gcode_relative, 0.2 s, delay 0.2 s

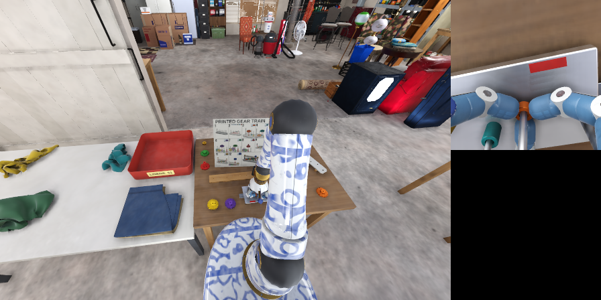R 374 -64 20, 0 -1 -100, 67 74 -1, 10, tips 0 -15 132, 11 5 132, -10 5 132. Base. Camera 19 142 779, 67 -8 -73, -11 -99 0

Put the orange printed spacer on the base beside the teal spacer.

G91 G1 X0.0 Y0.0 Z3.8 A0.0 B0.0 C0.3 S14.8
M100 (thumb) 0.0 -1.8 0.1
M100 (index) 1.1 0.7 0.2
M100 (middle) -1.2 0.7 0.2
